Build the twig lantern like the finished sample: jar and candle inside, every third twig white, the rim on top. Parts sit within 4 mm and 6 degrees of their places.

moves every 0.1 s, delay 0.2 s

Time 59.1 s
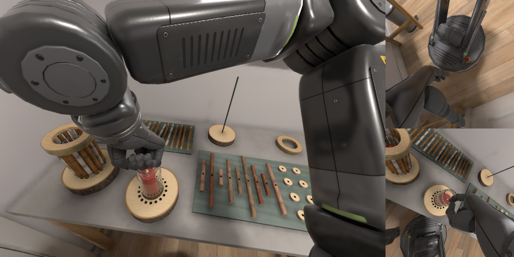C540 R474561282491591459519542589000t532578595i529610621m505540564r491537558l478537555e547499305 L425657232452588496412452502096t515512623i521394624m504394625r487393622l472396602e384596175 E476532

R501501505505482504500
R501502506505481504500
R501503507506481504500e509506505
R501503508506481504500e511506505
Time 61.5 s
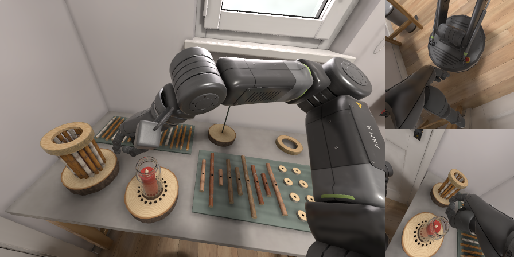C540 R475567300495600499404495526000t532578595i529610621m505540564r491537558l478537555e576528319 L425657232452588496412452502096t515512623i521394624m504394625r487393622l472396602e384595175 E476532

hold
hold
R500499497498508499500e496491498
R500498495495515497500
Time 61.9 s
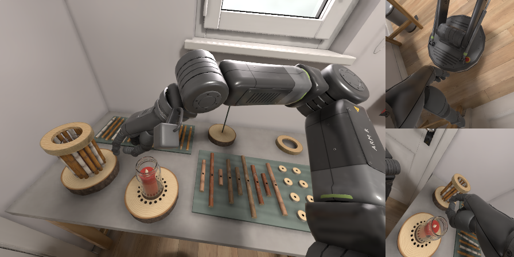C540 R475567301494600501402494519000t532578595i529610621m505540564r491537558l478537555e577529319 L425657232452588496412452502096t515512623i521394624m504394625r487393622l472396602e384595175 E476532

R500498494494519496500
R500498494494520496500
R500498493495520496500
R500497492495520496500
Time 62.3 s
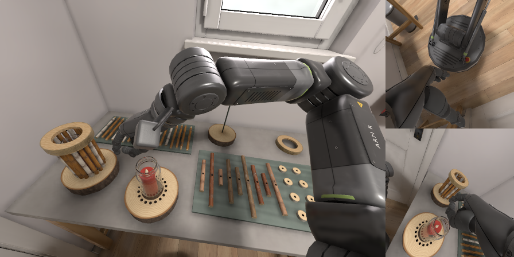C540 R475567299497600495408500539000t532578595i529610621m505540564r491537558l478537555e573524318 L425657232452588496412452502096t515512623i521394624m504394625r487393622l472396602e384595175 E476532

R500497492494519496500e485482495
R500497492494519496500e486481494
R500497492494520496500
R500498492494520496500
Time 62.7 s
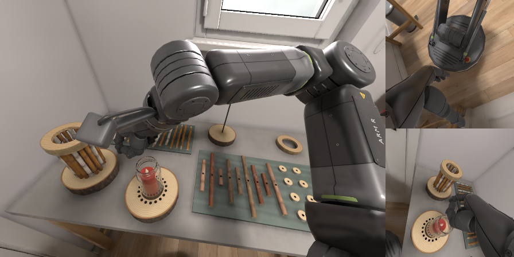C540 R474566296501599488422508562000t532578595i529610621m505540564r491537558l478537555e567517316 L425657232452588496412452502096t515512623i521394624m504394625r487393622l472396602e384596175 E476532

R500497492494520496500
R501497492494520496500
R501497492494519496500
R501498493494519496500
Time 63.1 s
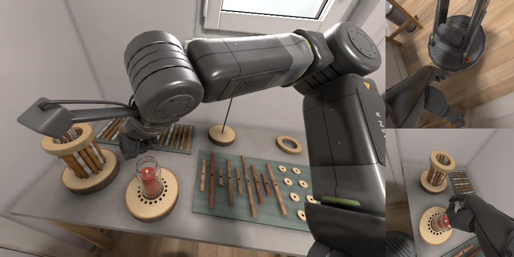C540 R474566293502598480440517578000t532578595i529610621m505540564r491537558l478537555e562512315 L425657232452588496412452502096t515512623i521394624m504394625r487393622l472396602e384596175 E476532

R501498493494519496500
R501498492495520496500
R501498492495520496500e487488492
R501498492494520496500e487488491
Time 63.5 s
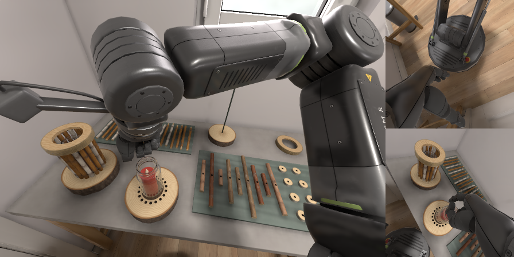C540 R474565289500596471467528590000t532578595i529610621m505540564r491537558l478537555e555507312 L425657232452588496412452502096t515512623i521394624m504394625r487393622l472396602e384596175 E476532

R501497493494519496500
R501498494494519496500
R502499495494519496500
R502501495494519496500
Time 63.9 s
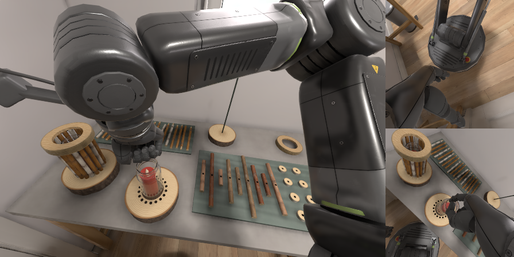C540 R474564286496593464495536593000t532578595i529610621m505540564r491537558l478537555e550503309 L425657232452588496412452502096t515512623i521394624m504394625r487393622l472396602e384596175 E476532

R502504495496514498500
R501508496497508499500
R501511498
R501512499499501499500
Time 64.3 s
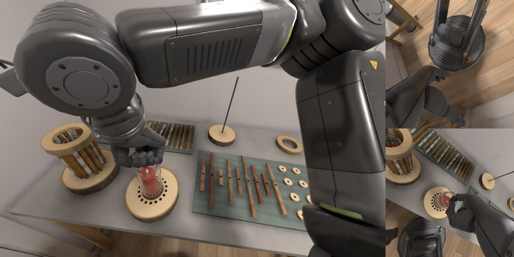C540 R474565283491591459517542589000t532578595i529610621m505540564r491537558l478537555e547503308 L425657232452588496412452502096t515512623i521394624m504394625r487393622l472396602e384596175 E476532

R501508500
hold
hold
hold
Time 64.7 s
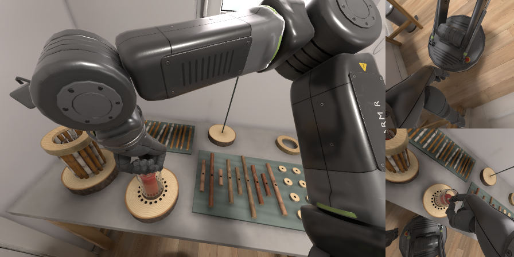C540 R474569283492590458519543588000t532578595i529610621m505540564r491537558l478537555e546504309 L425657232452588496412452502096t515512623i521394624m504394625r487393622l472396602e384596175 E476532

R502501500
R501503500
R501505499
R501505499
R501505499
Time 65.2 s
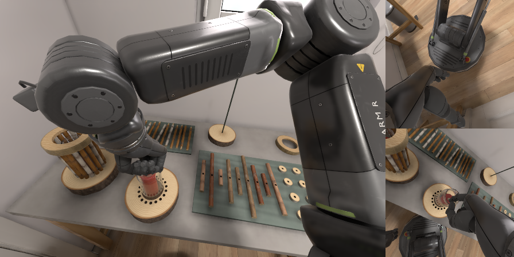C540 R474570283492590458519543588000t532578595i529610621m505540564r491537558l478537555e546504309 L425657232452588496412452502096t515512623i521394624m504394625r487393622l472396602e384596175 E476532

R501505499
R501506499
R501506499
R501505499
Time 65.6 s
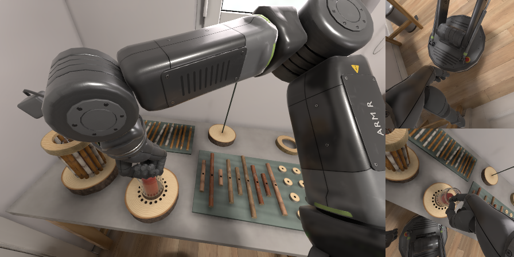C540 R474573282492590458519543588000t532578595i529610621m505540564r491537558l478537555e545505310 L425657232452588496412452502096t515512623i521394624m504394625r487393622l472396602e384596175 E476532

R500505498
R500505497
R500505497
R501504498
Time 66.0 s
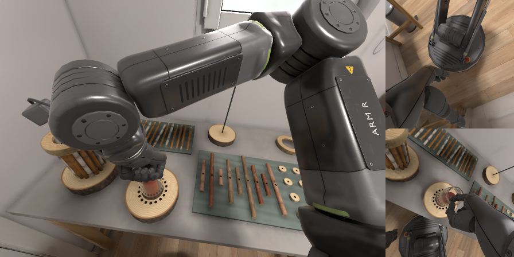C540 R474575282492590458519543588000t532578595i529610621m505540564r491537558l478537555e544506310 L425657232452588496412452502096t515512623i521394624m504394625r487393622l472396602e384596175 E476532

R501504499
R501503499
R501499500
hold
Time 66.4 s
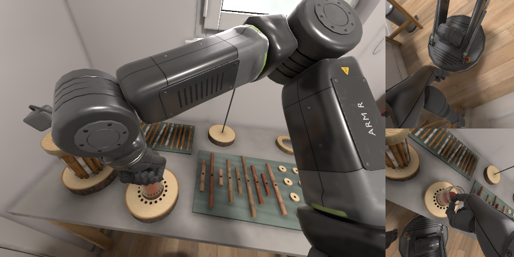C540 R473577282491591459519542589000t532578595i529611621m505540564r491537558l478537555e543506310 L425657232452588496412452502096t515512623i521394624m504394625r487393622l472396602e384596175 E476532

R501499500i500498501
hold
hold
hold
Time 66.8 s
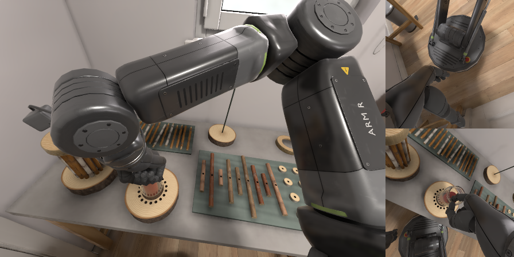C540 R474577281492591458519542588000t532578595i529610621m505540564r491537558l478537555e543506310 L425657232452588496412452502096t515512623i521394624m504394625r487393622l472396602e384596175 E476532

hold
hold
R501501499
R501502499i500499500
